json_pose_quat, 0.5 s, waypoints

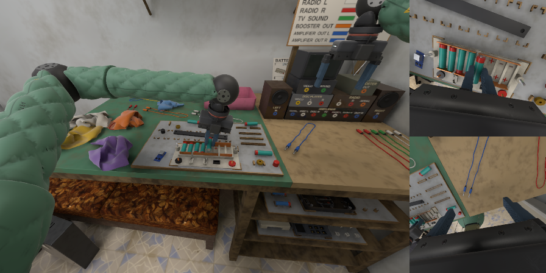R 727 -307 1087, 0 0 -100, 0 -100 0, 110. L 601 93 883, 5 19 -98, 14 -97 -18, 17. Base. Camera 148 17 1230, 80 17 -57, 21 -98 0
{"right": {"position": [0.727, -0.307, 1.087], "rotation": [0.000, 1.000, 0.000, -0.001], "gripper": 0.110}, "left": {"position": [0.601, 0.093, 0.883], "rotation": [0.094, -0.993, -0.066, -0.032], "gripper": 0.017}, "base": [0.000, 0.000, 0.000]}

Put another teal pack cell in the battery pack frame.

{"right": {"rotation": [0.001, 1.000, 0.000, -0.001]}, "left": {"position": [0.601, 0.091, 0.877], "rotation": [0.093, -0.993, -0.064, -0.032], "gripper": 0.000}}
